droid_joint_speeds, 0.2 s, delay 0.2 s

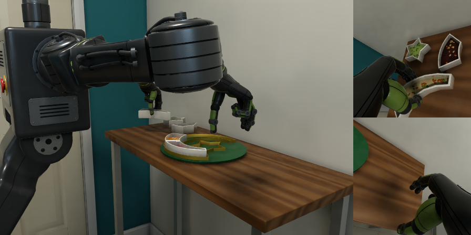R joints 112 81 -105 136 64 -77 68, 398 -306 173, 0 0 -100, 98 -17 -1, 78, tips 15 0 125, 24 93 126, 7 93 126, -10 41 66, -21 39 60. L joints 68 55 -68 108 42 -93 82, 524 311 101, 0 0 -100, -81 -58 0, 30, tips 15 -22 124, 23 -67 126, 6 -68 125, -10 -43 56, -22 -42 51. Torso joints 434. Base. Camera -138 -883 360, 53 82 -21, 84 -55 0

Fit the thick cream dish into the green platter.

[0.00, 0.01, 0.00, 0.01, 0.00, -0.01, 0.00, 0.19, 0.000, 0.000, 0.000, 0.000, 0.000, 0.000, 0.000, 0.000, 0.000, 0.000, 0.000, 0.000, 0.000, 0.000, 0.000, 0.12, -0.71, -0.05, -0.55, -0.14, -0.13, 0.03, 0.84, 0.000, 0.010, 0.005, 0.004, -0.005, 0.002, 0.000, 0.000, 0.000, 0.000, 0.000, 0.000, 0.000, 0.000, 0.000, 0.000, 0.000, 0.000, 0.00]
